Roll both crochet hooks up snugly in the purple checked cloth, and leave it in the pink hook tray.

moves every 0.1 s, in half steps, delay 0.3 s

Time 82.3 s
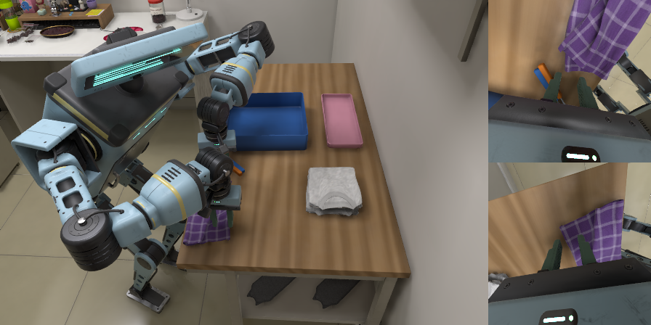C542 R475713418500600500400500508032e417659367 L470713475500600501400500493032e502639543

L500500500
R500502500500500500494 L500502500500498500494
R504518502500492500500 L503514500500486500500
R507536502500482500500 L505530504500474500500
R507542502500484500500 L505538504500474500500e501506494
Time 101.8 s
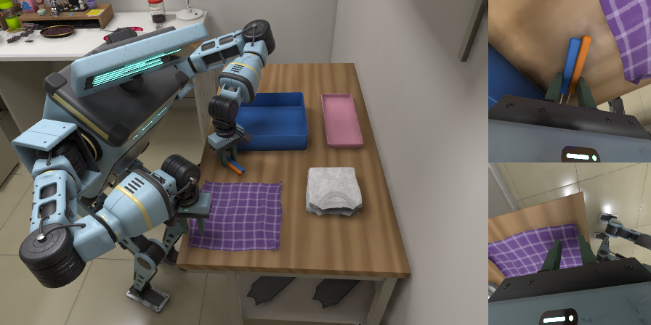C542 R456713412500600500400500508032e400660359 L475722492500600500424500435028e504644560

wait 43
L500496500
L500482500
L500470500
L500478500
hold
L500500500
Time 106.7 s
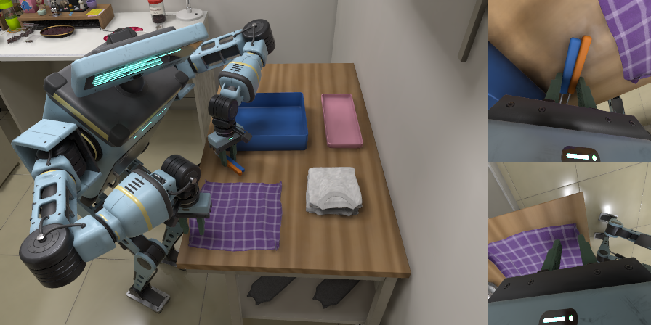C542 R456713412500600500400500508032e400660359 L475721492500600500424500435028e503644560

hold
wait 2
R500498497 L499492476500508500500
R498498494 L495486448500518500500
R496496488 L493484429500526500500e498486428
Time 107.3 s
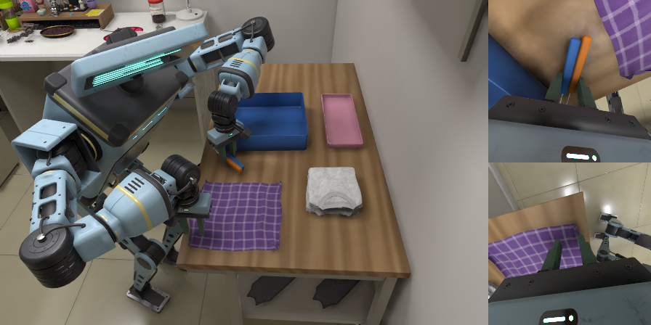C542 R456713412500600500400500508032e400660359 L475718492500600500424500435028e503642561

R497496487 L493486422500532500500
R497494487 L493490419500536500500
R496494485 L491498421500536500500
R496492482 L493500419500536500500
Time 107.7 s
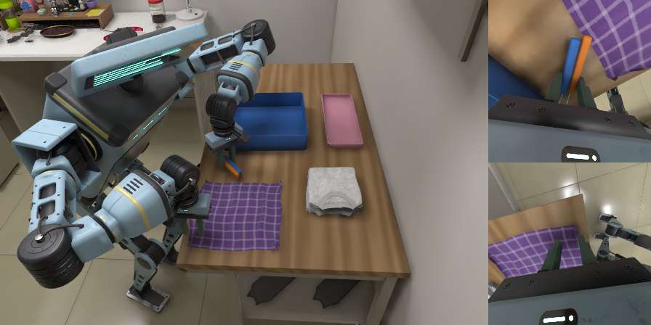C542 R455712411500600500400500508032e399660359 L475716482500600500417500444028e503641552

R497492480 L493500419498536501500
R497492480 L493500419497536500500
R495494481 L493500419499536498500
R495494484 L492500418500536500500
